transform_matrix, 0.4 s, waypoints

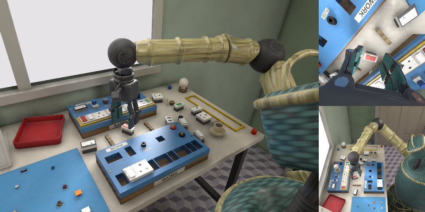R 540 221 73, 0 0 -100, 73 69 0, 57. Camera -81 334 509, 80 -30 -52, -32 -94 5
matrix: -0.688 0.725 0.002 0.540 0.725 0.688 -0.003 0.221 -0.003 0.000 -1.000 0.073; gripper: 0.057

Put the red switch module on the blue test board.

matrix: -0.682 0.731 0.002 0.540 0.731 0.682 -0.002 0.220 -0.003 0.000 -1.000 0.037
